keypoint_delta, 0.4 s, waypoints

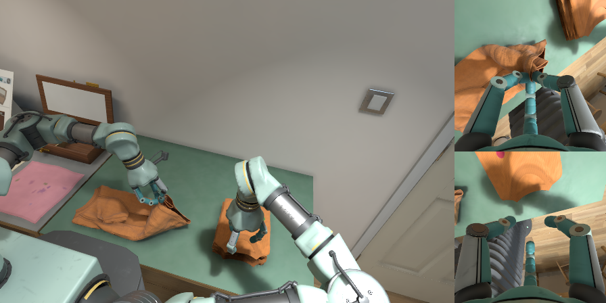R 95 633 403, 0 100 0, 50 0 -87, 55, tips 0 -36 147, 31 18 147, -31 18 147. L -161 675 554, 37 92 -10, 89 -39 -23, 1, tips 0 12 145, 7 -4 144, -6 -3 143. Base. Camera 819, 6 63 77, 100 -10 0

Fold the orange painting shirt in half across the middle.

R500500500497500504502500496t500500500i499499500m501500500 L446486515526483492537484490t500487493i485509490m515509490 B500500500
